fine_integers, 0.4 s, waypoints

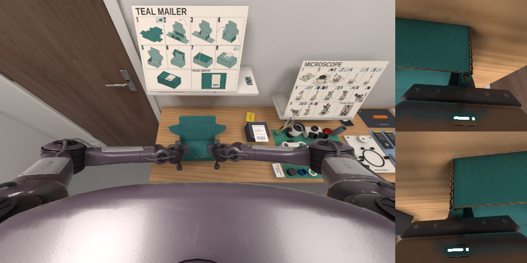R 451 -105 22, 55 0 -83, -1 100 0, 9. L 446 105 29, 58 1 -81, -3 100 0, 11. Base. Head 0 60. Camera 116 1 773, 50 0 -87, 0 -100 0
45077,-10459,2214,-165,25555,17,942,44624,10456,2927,-351,25218,74,1060,0,0,0,-17,10461

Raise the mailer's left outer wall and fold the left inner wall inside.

45246,-10487,1491,-157,25305,69,850,44541,10402,917,-274,25278,76,867,25,-3,-5,-31,10459
